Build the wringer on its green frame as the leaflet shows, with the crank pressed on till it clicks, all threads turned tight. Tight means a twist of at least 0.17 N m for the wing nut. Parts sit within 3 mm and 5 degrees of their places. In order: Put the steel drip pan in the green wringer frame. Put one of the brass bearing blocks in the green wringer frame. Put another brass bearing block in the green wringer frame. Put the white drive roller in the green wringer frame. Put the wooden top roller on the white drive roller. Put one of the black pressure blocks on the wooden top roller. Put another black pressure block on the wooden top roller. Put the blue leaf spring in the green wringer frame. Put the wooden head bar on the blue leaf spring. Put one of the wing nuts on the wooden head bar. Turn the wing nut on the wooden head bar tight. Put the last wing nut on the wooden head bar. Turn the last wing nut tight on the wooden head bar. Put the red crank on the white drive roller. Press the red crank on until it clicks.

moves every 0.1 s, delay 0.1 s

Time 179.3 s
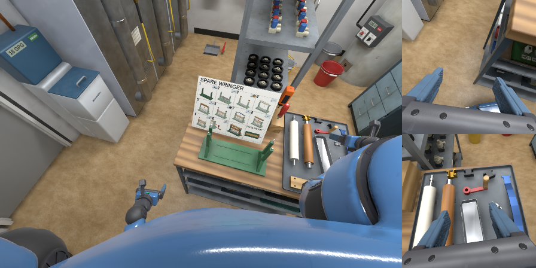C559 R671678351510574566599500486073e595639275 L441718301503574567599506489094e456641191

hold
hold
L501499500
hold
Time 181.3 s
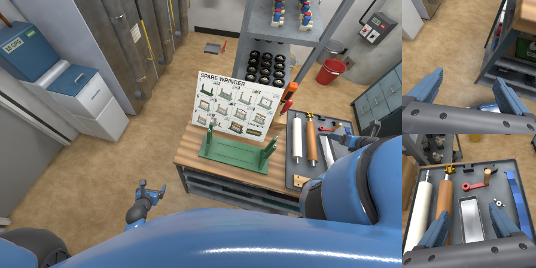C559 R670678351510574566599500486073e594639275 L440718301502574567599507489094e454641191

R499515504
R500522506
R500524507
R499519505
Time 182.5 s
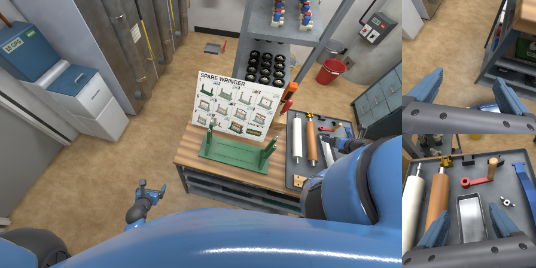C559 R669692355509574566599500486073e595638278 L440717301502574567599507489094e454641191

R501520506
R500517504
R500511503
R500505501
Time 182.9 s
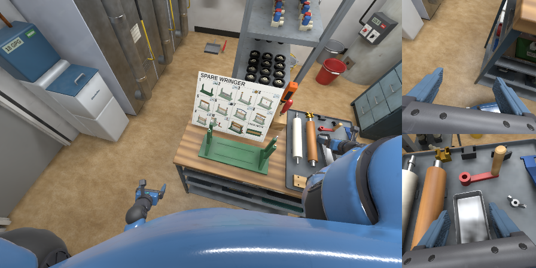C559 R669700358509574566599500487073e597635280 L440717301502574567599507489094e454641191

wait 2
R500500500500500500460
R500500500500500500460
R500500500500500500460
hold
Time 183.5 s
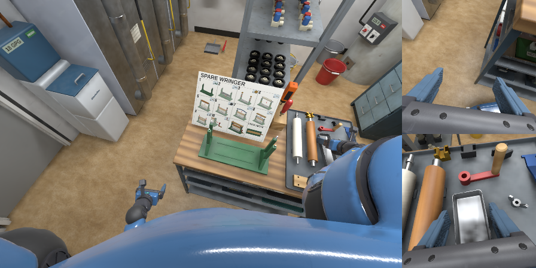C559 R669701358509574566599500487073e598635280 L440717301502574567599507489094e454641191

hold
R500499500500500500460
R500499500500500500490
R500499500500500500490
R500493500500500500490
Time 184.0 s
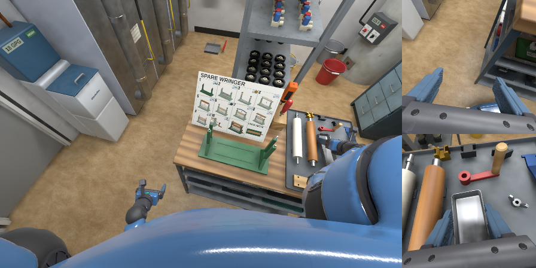C559 R669701358509574566599500487057e598635280 L440717301502574567599507489094e454641191

R500483500
R500470500
R500458499
R495453501500498500500
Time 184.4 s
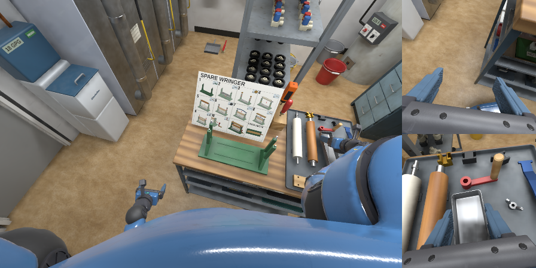C559 R669691358509574566599500486057e595637279 L440717301502574567599507489094e454641191

R485454503500496500500
R473459506500494499500
R461467509501493499500
R454474509501491499500
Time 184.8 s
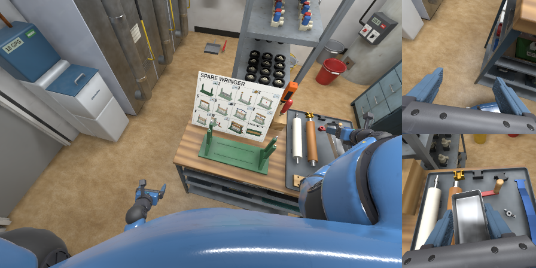C559 R661672360506574567600499492057e589641278 L439717301502574567599507489094e454641191

R450478506501489499500
R449479503501488499500
R449479502502488499500
R449479500502487498500
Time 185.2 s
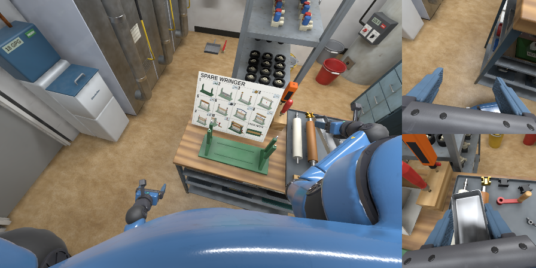C559 R639663362497573569600497508057e579645275 L440718301502574567599507489094e454641191

R449480498502487498500
R448480497502487499500
R448480497502487499500
R449480496502487499500
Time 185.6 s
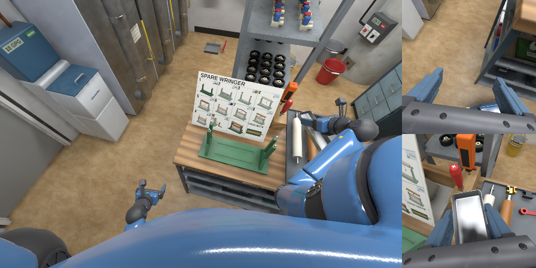C559 R617654361486570570596493526057e571649272 L440717301502574567599507489094e454641191

R449480495501487499500
R448480494501487499500
R448480493501487500500
R448482492501487500500
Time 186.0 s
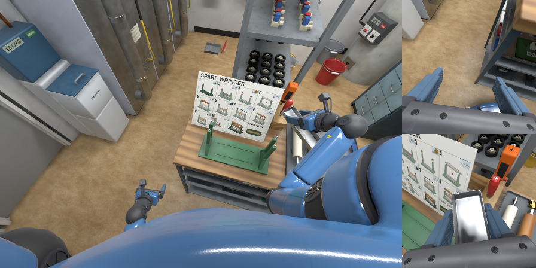C559 R595645358475569568590491543057e565650270 L440717301502574567599507489094e454641191

R448484491500487500500
R447486490499487500500
R447489488499487501500
R447493486499487501500
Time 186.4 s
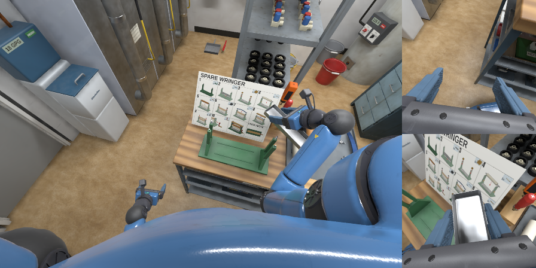C559 R575639355464569563582490557057e561651268 L440717301502574567599507489094e454641191

R447497484499487501500
R448502481498487501500
R450507478498487500500
R452513476497487500500
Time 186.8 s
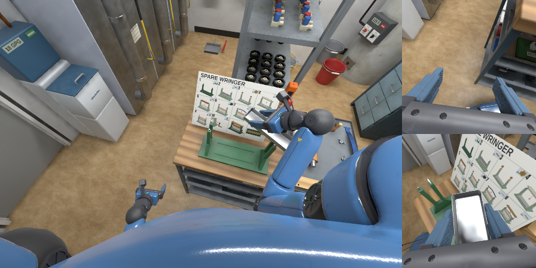C559 R549638346451570553568493573057e554653261 L440718301502574567599507489094e454641191

R455520475497487500500
R460526474497487500500
R465530472497487500500
R470534471497487500500
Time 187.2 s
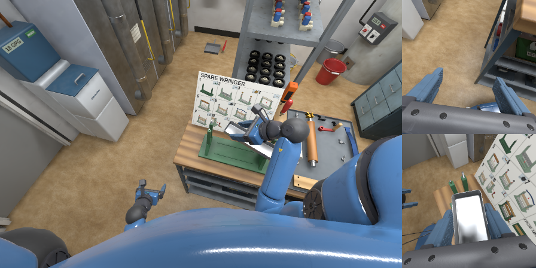C559 R531648335443572540553496585057e549653247 L440718301502574567599507489094e454641191

R474538471497488499500
R477540472497489499500
R479542474498490499500
R481543477498492499500
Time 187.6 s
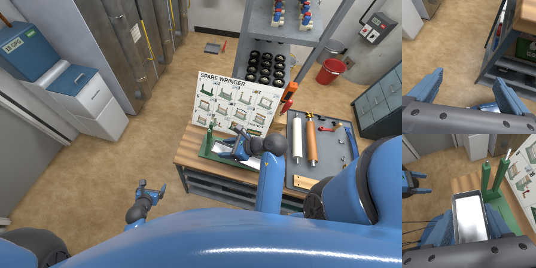C559 R520663324437573527539499592057e549651235 L440717301502574567599507489094e454641191

R484545481499494499500
R489544491499496499500
R497540505499497499500
R503531514
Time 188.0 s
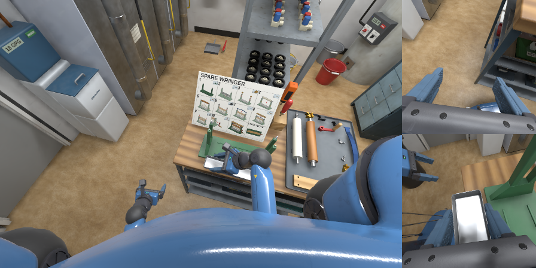C559 R513685317435574519529500596057e550649227 L440717302502574567599507489094e454641191

R505520516
R504511512
hold
R500500500
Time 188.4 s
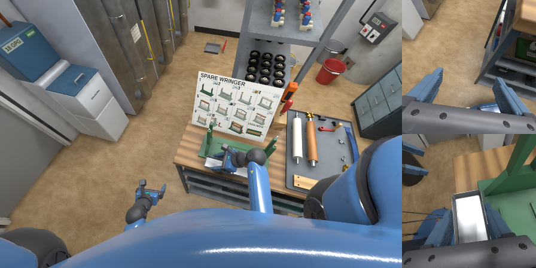C559 R514693322435574518528500596057e550650231 L440718301502574567599507489094e454641191

R500499499
hold
R501500502
R503502505500500499500
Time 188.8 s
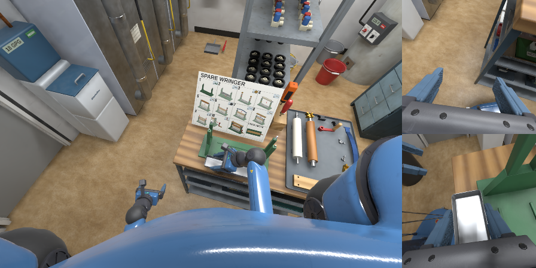C559 R514693323435574519528500596057e550650232 L440717302502574567599507489094e454641191

R505502509
R505500513
R505499516
R506499519
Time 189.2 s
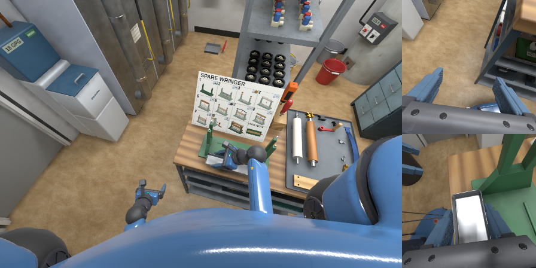C559 R516694327436574519528500596057e550652238 L440717301502574567599507489094e454641191

R507499522
R507500523
R507500521
R506500519
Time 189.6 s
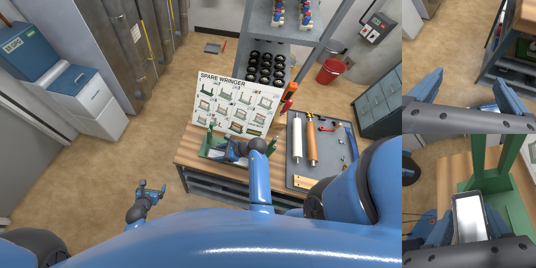C559 R519694337436574519528500596057e550653247 L440718301502574567599507489094e454641191

R505500517
R504500514
R504500510
R503501506
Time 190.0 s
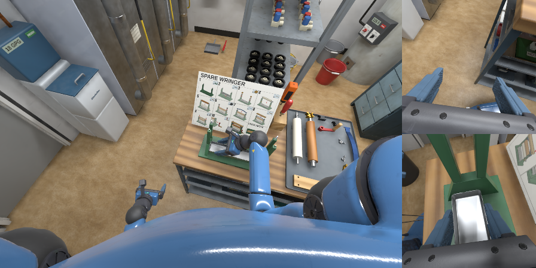C559 R521695343436574519528500596057e551653253 L440717301502574567599507489094e454641191

R501503503
R500503502
R500504501
R501505500
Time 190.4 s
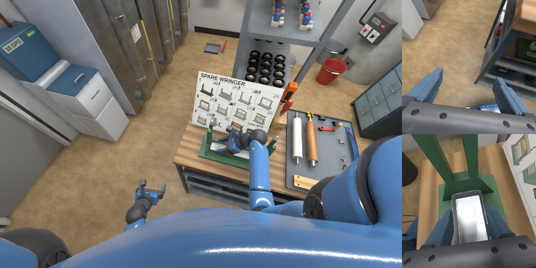C559 R521696345436574519528500596057e551653255 L440717301502574567599507489094e454641191

R501504499
hold
hold
R500502499500500500511
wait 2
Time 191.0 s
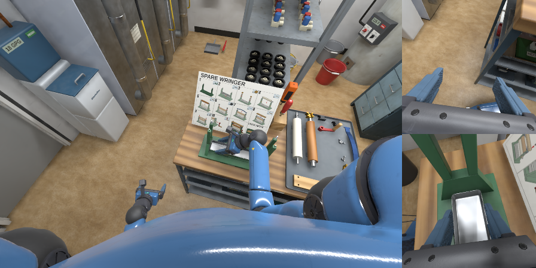C559 R522697346436574519528500596057e551653255 L440718302502574567599507489094e454641191

hold
hold
R500500500
R500494500
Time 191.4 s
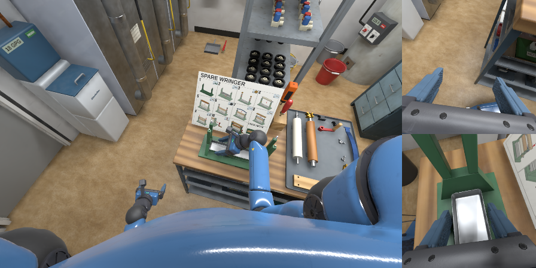C559 R522698345436574519528500596068e551653255 L440717301502574567599507489094e454641191

R499483499
R498472494
R496464487
R493461477
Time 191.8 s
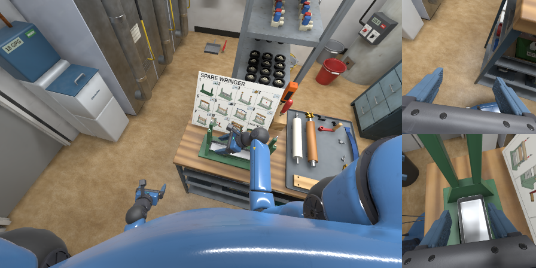C559 R521687343436574519528500596068e551653253 L440718301502574567599507489094e454641191

R490465466
R489468460501500500500
R491469459502500501500
R500467466502502502500
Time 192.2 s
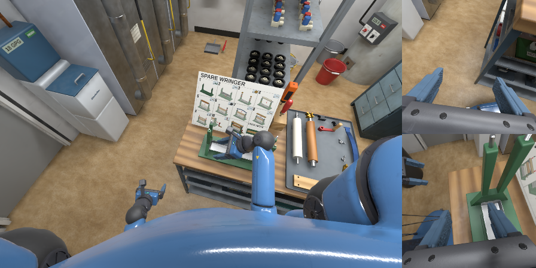C559 R517672327436574521529498596068e550652238 L440718301502574567599507489094e454641191

R514463480502504502500
R527463498502507502500
R536468513503510502500
R541474521503513501500
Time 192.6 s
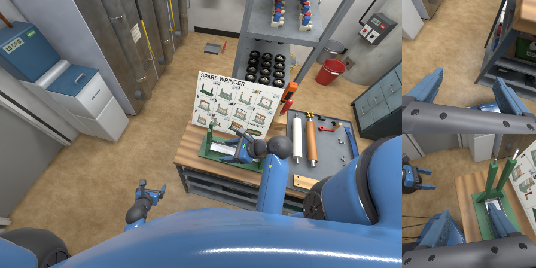C559 R525657323436572529537496593068e547651236 L440717302502574567599507489094e454641191

R544478523503516501500
R546482520504517501500
R549486516504518501500
R551489512504518501500
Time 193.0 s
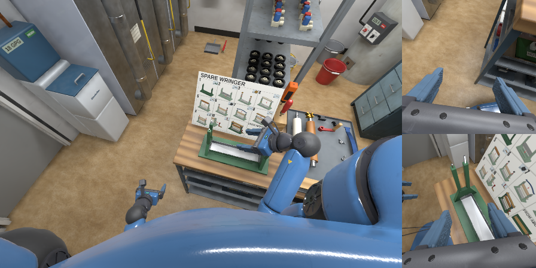C559 R544648331444568547558492581068e546652244 L440718301502574567599507489094e454641191

R553492509504519501500
R554495507503519500500
R554498504502518500500
R555500501502518500500
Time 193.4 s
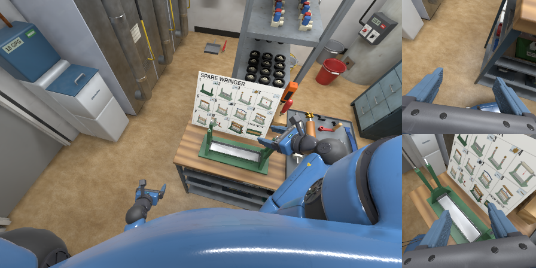C559 R570645335461565565580489559068e548653250 L440718301502574567599507489094e454641191

R555502499502519500500
R555504496501519500500
R555505495501519500500
R555507494501519501500
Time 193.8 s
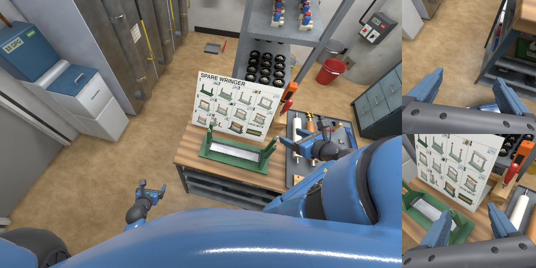C559 R594646333480563575593489534068e550653253 L440717301502574567599507489094e454641191

R555508493500519502500
R555509492500519502500
R555511491500519501500
R554512491499519502500
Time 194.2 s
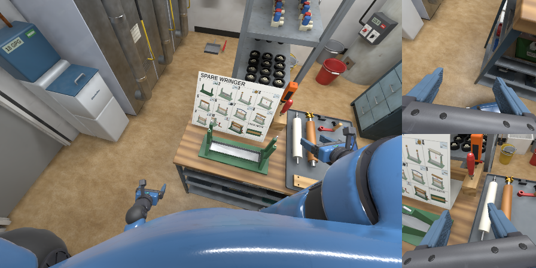C559 R615649330497562578599491511068e553653254 L440717301502574567599507489094e454641191

R553513490499519502500
R552515490499519502500
R551517489499519502500
R551519488500519502500
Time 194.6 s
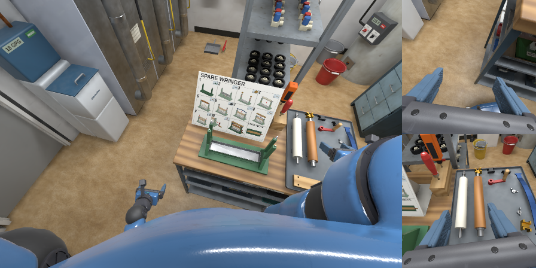C559 R637655326516563576598495483068e559653256 L440717301502574567599507489094e454641191

R550522487500519502500
R548525487499518502500
R547527487499515502500
R545530487499512502500
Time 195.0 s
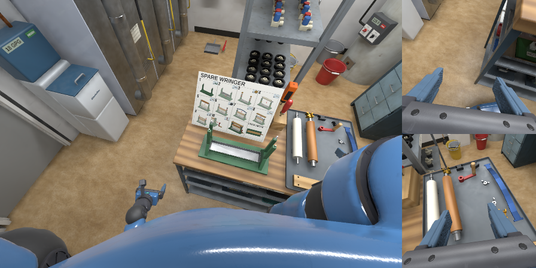C559 R661667320534565568590499456068e567651258 L440717301502574567599507489094e454641191

R543533488499509501500
R539536491500506500500
R534538494500503500500
R525535498
